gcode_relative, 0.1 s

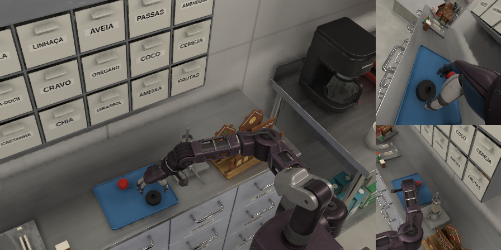R 527 110 60, 1 1 -100, 48 88 1, 68, tips 12 -1 105, 20 80 106, 6 79 106, -8 34 55, -18 33 50. Base. Camera -207 556 1322, 54 -42 -73, -56 -83 6

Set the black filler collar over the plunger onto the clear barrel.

G4 P0
